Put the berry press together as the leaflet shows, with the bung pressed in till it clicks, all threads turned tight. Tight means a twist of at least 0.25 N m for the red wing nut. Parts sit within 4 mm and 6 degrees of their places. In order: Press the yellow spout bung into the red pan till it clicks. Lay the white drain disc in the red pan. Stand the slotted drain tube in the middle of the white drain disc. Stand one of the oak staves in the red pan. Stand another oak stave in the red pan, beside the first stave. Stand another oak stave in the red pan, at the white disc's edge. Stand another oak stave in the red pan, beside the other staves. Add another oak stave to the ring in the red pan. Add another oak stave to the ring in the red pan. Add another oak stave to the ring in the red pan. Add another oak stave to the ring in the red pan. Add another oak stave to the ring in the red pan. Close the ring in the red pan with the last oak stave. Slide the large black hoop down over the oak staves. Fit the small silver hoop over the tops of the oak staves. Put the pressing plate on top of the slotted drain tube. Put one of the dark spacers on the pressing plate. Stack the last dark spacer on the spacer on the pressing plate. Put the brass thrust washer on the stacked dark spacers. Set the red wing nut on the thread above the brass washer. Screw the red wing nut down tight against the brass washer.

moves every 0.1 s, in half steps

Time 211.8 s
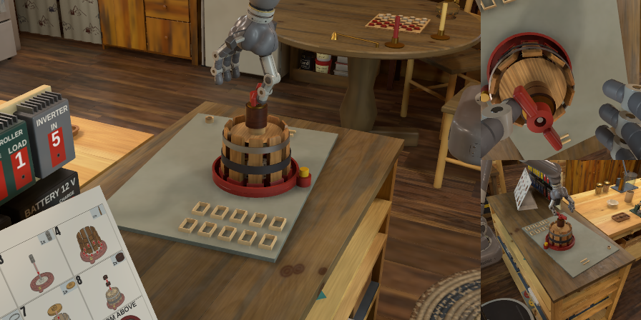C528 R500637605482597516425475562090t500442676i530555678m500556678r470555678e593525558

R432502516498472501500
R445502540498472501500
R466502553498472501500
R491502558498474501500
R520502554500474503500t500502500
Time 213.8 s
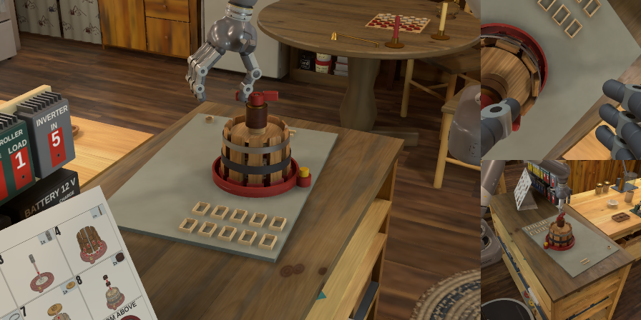C528 R488637599478597491410476463091t500441676i530555678m500556678r470555678e588529576

R520504557501472502500
R542502548501472502500
R562502529500472500500
R573502508500472500500
R575502480500472500500t500498500
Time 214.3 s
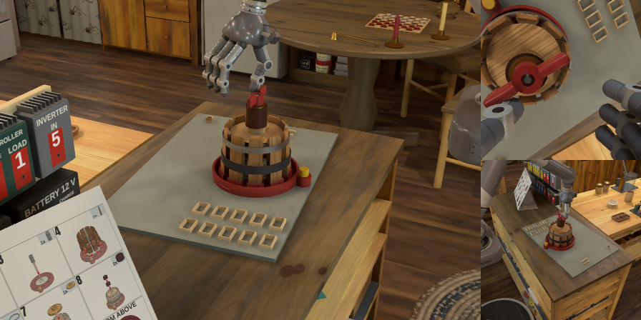C528 R498638609480597486422476442087t500445676i530555678m500556678r470555678e594526584

R567502458499474498500t500497500
R545504448499476498500
R522504449499480498500t500497500
R509504458500486497500
R504502470500490497500
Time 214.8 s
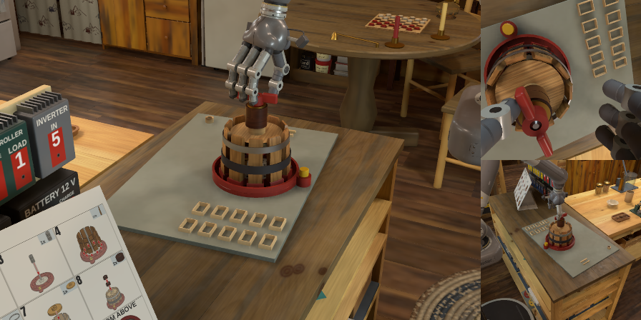C528 R511638597484597482438476426091t500441676i530555678m500556678r470555678e602521581

R501502486
Rt500501500
hold
Rt500502501
Ri500499500r500499500
R498504504502498499500t500505500i500498500m500498500r500498500
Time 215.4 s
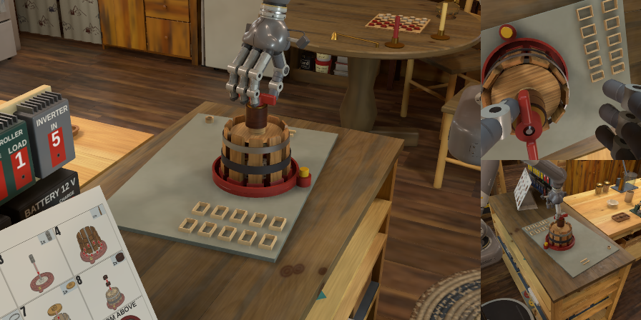C528 R511638595485597482439476424091t500441676i530555678m500556678r470555678e602521581

R496506511503498497500t500510500i500495500m500496500r500495500
R496510520507496496500t500519499i500491500m500491500r500491500
R498512525510494494500t500520498i500490500m500490500r500490500
R497514527511494491500t500526495i500485498m500484498r500485498
R495514528511494491500t500519496i500488499m500488499r500488499
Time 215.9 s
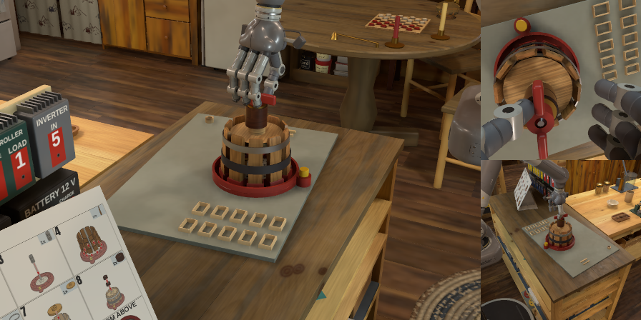C528 R511640600490599487441484421066t500458675i530546678m500547678r470546678e598523581

R494514529510494494500m500492499r500492499
R488514526512492495500t500508498i500497500m500498500
R489512518509494495500t500506499m500499500
R494508511506496498500t500506499i500499500r500499500
Rt500518496i500485498m500485498r500484498
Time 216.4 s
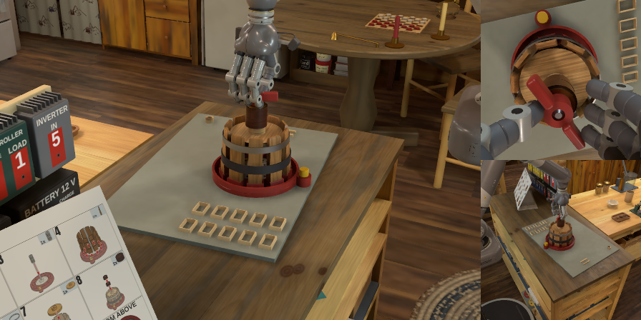C528 R510643606497600496444495417043t500470673i530536677m500537677r470537677e593526581

hold
Rt500514496m500487498r500485498
Rt500514496i500492499m500492499r500488498
R495502497t500517494i500494499m500491498r500488497
Rt500518493i500495499
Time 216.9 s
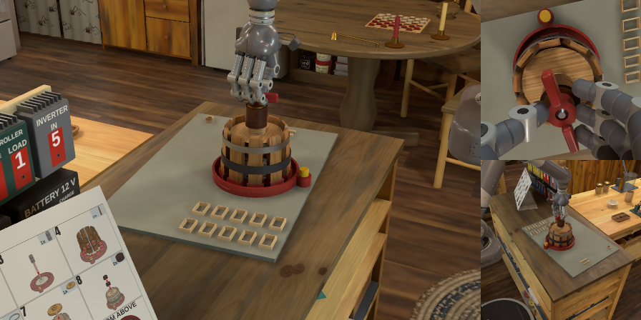C528 R510643607497600496445495417026t500476673i530519675m500525676r470527677e593526581

Rt500521492i500493499m500488497r500485497
hold
Rt500521492
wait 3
Rm500487497
hold
hold
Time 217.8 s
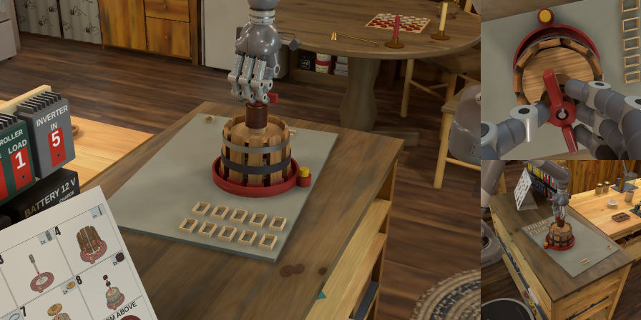C528 R510643607497600496445495417025t500476673i530513674m500525677r470526678e593526581

R499504498500518500500
R500504500500538500500
R500504500500550500500
R499504498500556500500e499498477
R499504498500562500500
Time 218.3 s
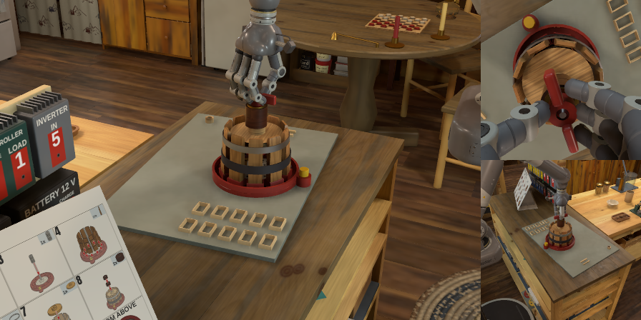C528 R510643607495600497420494441025t500477673i530513674m500525677r470527678e594525578

R499504498500568500500
R499504498499576498500
R499504498499580498500
R499504498500584500500t500522492i500498500m500484495r500483495
R499504498500586500500
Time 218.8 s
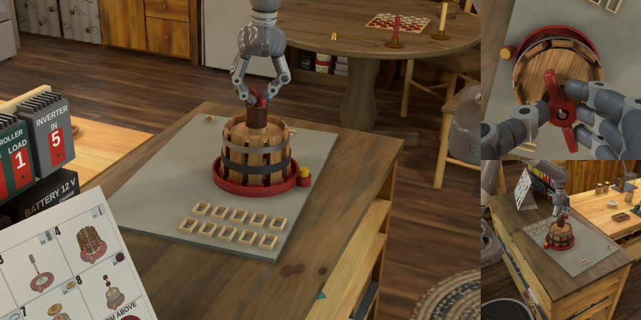C528 R510643606494600500400494500025t500477673i530512674m500525677r470527678e593525572

R499504498500588500500
R497504500500588500500e489508462
R497504500500588500500
R498504501500586500500
R498504501500584500500
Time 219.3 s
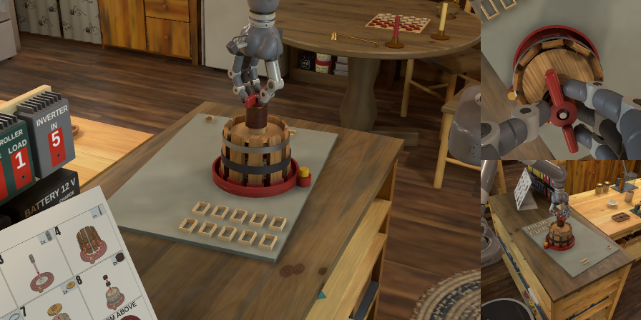C528 R510643606496600504440494580025t500477674i530511674m500526678r470527678e589528563

R498504501500580500500
R500502503500576500500
R500502503500570500500
R500504503500566500500t500519492i500501500m500485495r500484495
R501502502500560500500t500522491i500500499m500484495r500483495
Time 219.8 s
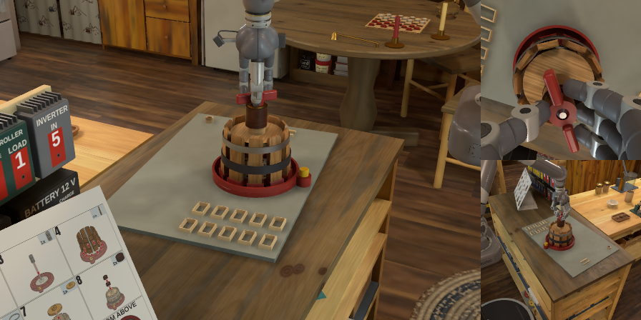C528 R509643606500600506506494600025t500477674i530511674m500526678r470527678e585532556

R501502502500552500500
R501502502500542500500
R501502502500526500500
hold
Ri500500501r500480494
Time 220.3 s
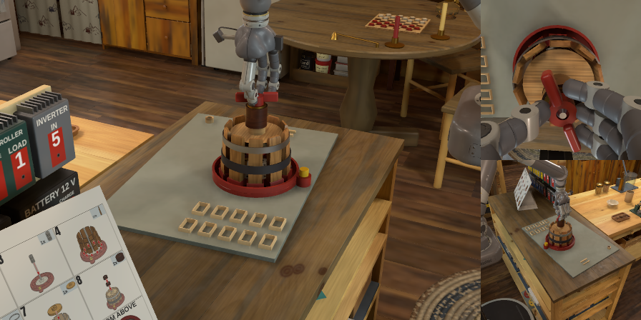C528 R509643606502600506535494594025t500477674i530510673m500526678r470529679e583534553

hold
Rt500517494m500488497r500485496
R503502500500498500500t500506498i500500499m500496499r500495499
R503502500500490500500t500499500m500501500r500501500
R503502500498486501500t500498500i500502500m500502500r500502500
R501502502500484500500t500497500i500504501m500503500r500504500
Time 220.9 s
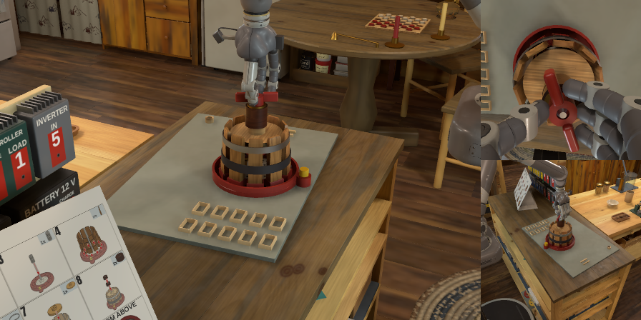C528 R509643606501600505528495596029t500475674i530511673m500528678r470529679e584533554

R501502502500490500500t500496500i500505501m500504500r500505500
R500498500t500486501i500521503m500512500r500511500
R500478500t500476501i500529504m500517500r500516500
R500454500t500481501i500526503m500514500r500511499e517486496
R502438499i500517502m500508500
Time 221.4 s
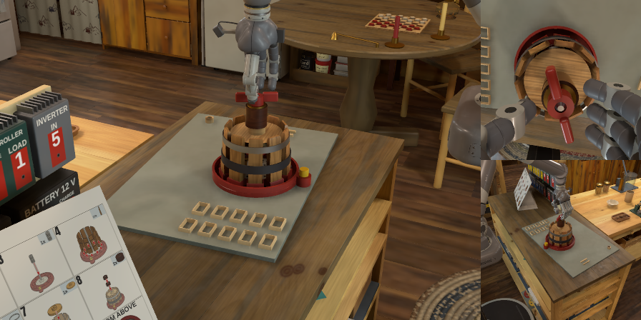C528 R509637607501600505523495597063t500456676i530537677m500543678r470544679e586531554

R500432500t500496500
R500428500
R500430500
R500442500i500501500
R500460500
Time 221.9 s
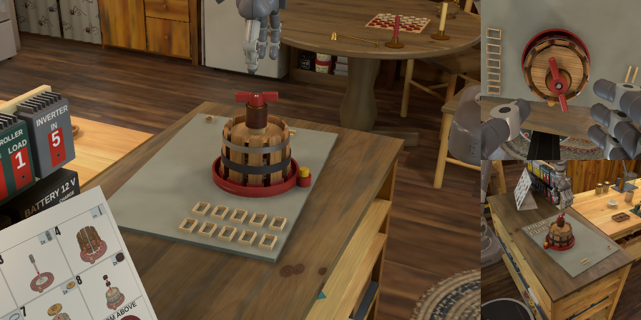C528 R510618606500600506523495597069t500453676i530545678m500545678r470545678e593526555

R498480501
R500496500
hold
hold
hold
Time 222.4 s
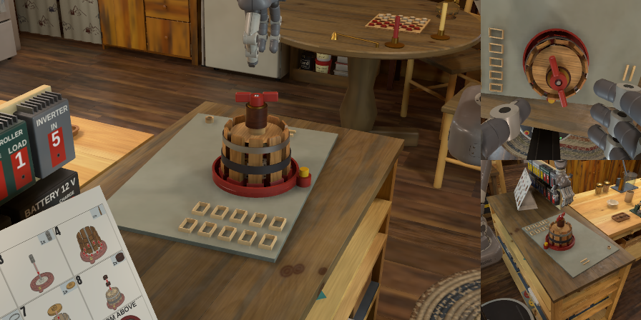C528 R510615606501600505523494597069t500453676i530545678m500545678r470545678e593526555

hold
hold
hold
hold
hold
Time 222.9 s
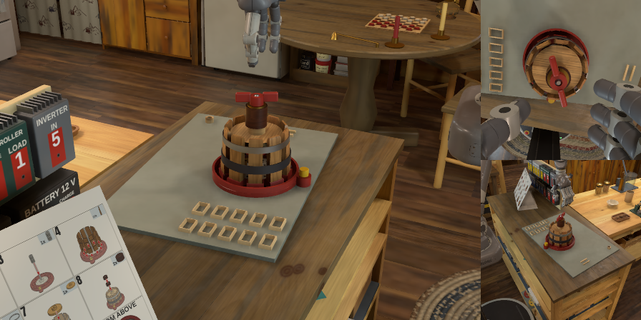C528 R510615606501600505523495597069t500453676i530545678m500545678r470545678e593526556

done
